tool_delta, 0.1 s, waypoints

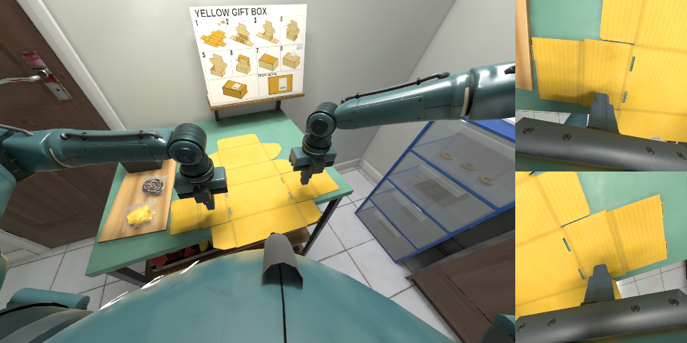R 146 409 344, -1 100 0, 98 1 18, 0. L -130 409 255, 0 100 0, 98 0 18, 0. Base. Head 6 47. Camera 1217, 0 73 68, 100 0 0

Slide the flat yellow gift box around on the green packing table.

R500500525500500500500 L500500525500500500500 B500500500 E499500
